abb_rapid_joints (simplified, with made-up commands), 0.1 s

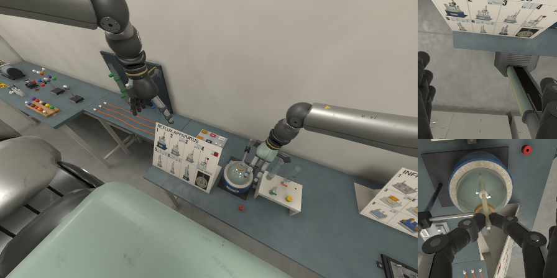R joints 98 18 -114 92 -59 15 -13, 514 -18 253, -10 19 -98, -100 0 10, 0, tips 0 -10 145, 23 85 142, 0 8 146, -23 85 142. L joints -4 134 9 124 -65 37 -132, 399 394 488, 0 0 -100, 0 -100 0, 126, tips 0 76 145, 23 -74 147, 0 -74 147, -23 -74 147. Torso joints 927. Base. Camera 125 35 829, 57 28 -77, 43 -90 0
T_ROB_R: MoveAbsJ [98.0,17.6,-113.6,92.3,-59.1,14.8,-13.5], v10, fine, tool0;
T_ROB_R: g_MoveTo 0.5;
T_ROB_R: Set_thumb [0.0,-9.9,144.6];
T_ROB_R: Set_index [23.0,85.0,142.4];
T_ROB_R: Set_middle [0.0,8.3,146.3];
T_ROB_R: Set_ring [-23.0,85.0,142.4];
T_ROB_L: MoveAbsJ [-3.9,133.5,9.4,124.0,-64.7,36.7,-132.2], v10, fine, tool0;
T_ROB_L: g_MoveTo 126.1;
T_ROB_L: Set_thumb [0.0,75.7,144.9];
T_ROB_L: Set_index [23.0,-74.1,146.5];
T_ROB_L: Set_middle [0.0,-74.1,146.5];
T_ROB_L: Set_ring [-23.0,-74.1,146.5];
Set_torso [927.3];
Set_base [0.0,0.0,0.0];

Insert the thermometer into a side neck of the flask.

T_ROB_R: MoveAbsJ [97.5,17.6,-113.8,92.2,-58.7,14.2,-13.6], v50, fine, tool0;
T_ROB_R: g_MoveTo 0.0;
T_ROB_R: Set_thumb [0.0,5.3,137.3];
T_ROB_R: Set_index [23.0,84.9,142.5];
T_ROB_R: Set_middle [0.0,-14.2,133.8];
T_ROB_R: Set_ring [-23.0,84.9,142.5];
Set_base [0.0,0.1,0.0];
